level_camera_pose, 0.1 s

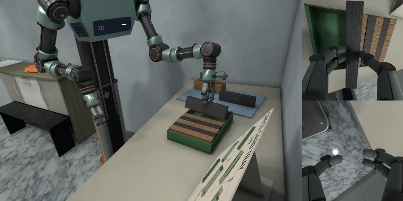R -273 441 723, 18 95 -24, 49 -30 -82, 40, tips 0 -29 130, 12 28 131, -12 28 131. L 228 412 815, -12 95 -28, -56 -29 -78, 26, tips 0 22 145, 12 -21 146, -12 -21 146. Base. Camera 547, -4 43 90, 100 9 0
R432610431518595476549470418040t500500500i500500500m500500500 L557603454488595472444471422026t500500500i500500500m500500500 B500500500

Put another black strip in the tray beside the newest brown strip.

R432610431518595476549470418039 L557607454489595471444470423011t500492498i500505499m500506499
